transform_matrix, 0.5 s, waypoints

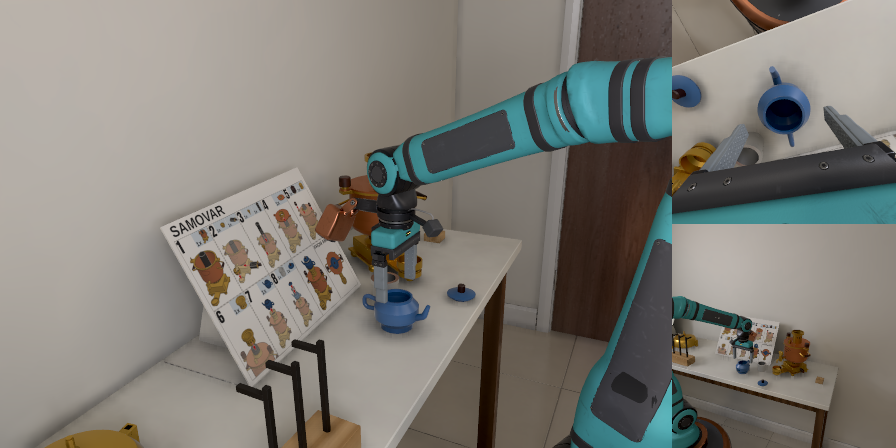R 459 -83 91, 0 0 -100, -13 99 0, 106. Camera -110 721 564, 63 -70 -33, -76 -65 -4
matrix: -0.991 -0.134 -0.001 0.459 -0.134 0.991 0.004 -0.083 0.000 0.004 -1.000 0.091; gripper: 0.106

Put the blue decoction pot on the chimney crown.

matrix: -0.991 -0.134 0.001 0.459 -0.134 0.991 -0.008 -0.084 0.000 -0.009 -1.000 0.034
